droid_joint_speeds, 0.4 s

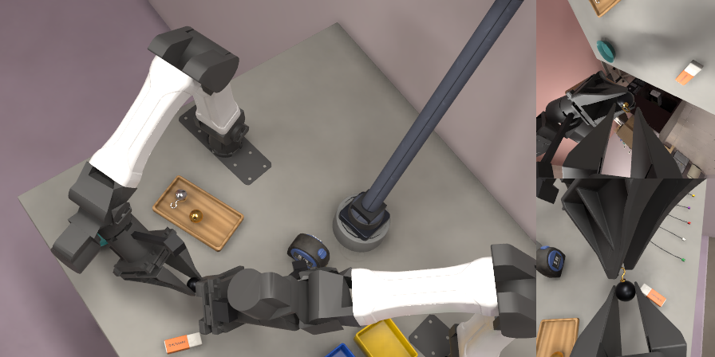R joints 10 13 106 64 42 79, 333 -91 943, -17 73 -67, 95 31 10, 24. L joints 45 3 108 16 74 31, 322 -65 962, 34 -73 -59, 49 67 -55, 26. Camera 614 213 2140, -37 -27 -89, -71 70 9

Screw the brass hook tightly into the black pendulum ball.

[0.00, 0.00, 0.00, 0.00, 0.00, 0.00, 0.81, -0.15, -0.05, 0.33, -0.23, -0.13, 2.04, 1.00]
